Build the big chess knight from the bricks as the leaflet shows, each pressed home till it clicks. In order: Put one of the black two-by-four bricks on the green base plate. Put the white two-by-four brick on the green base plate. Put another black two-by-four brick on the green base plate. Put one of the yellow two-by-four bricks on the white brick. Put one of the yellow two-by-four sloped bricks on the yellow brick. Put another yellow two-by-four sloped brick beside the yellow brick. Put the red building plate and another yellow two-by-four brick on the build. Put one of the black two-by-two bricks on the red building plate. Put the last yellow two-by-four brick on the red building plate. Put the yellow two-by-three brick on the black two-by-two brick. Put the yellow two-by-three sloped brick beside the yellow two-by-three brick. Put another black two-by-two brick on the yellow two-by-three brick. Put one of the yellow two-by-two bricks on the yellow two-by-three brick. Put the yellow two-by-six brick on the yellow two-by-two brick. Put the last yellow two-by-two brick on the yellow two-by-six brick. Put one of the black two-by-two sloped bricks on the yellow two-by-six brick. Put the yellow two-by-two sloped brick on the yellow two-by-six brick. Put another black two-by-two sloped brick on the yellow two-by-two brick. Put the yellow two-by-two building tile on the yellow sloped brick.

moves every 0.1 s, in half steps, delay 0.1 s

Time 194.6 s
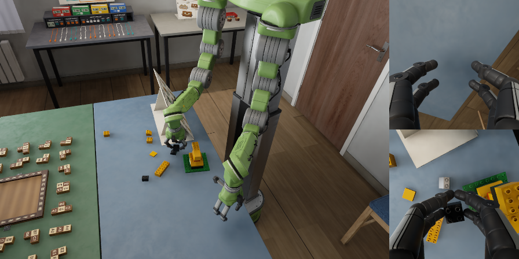C541 R481747497504596527599500484000t519494647i518507647m482523647r482476647e509677547 L538741404500600500574500567054t519535646i518465646m482466646r482535647e568681476

R510570413t500506496i500490494m500488496r500512496
R515560431t500501499i500498498m500496499r500504499
R513548454i500499499
R509536473t500501499
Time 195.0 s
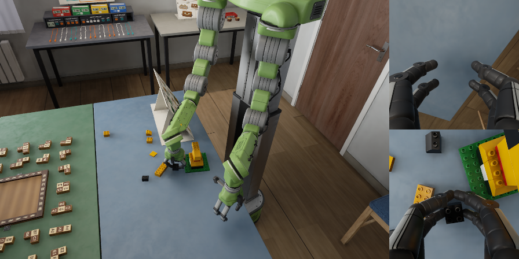C541 R483761480504596528599501484000t519494646i518507646m482522646r482477646e505673530 L538741404500600500574500567054t519535646i518465646m482466646r482535647e568681476

R506526489
R503516499
R501508503
hold
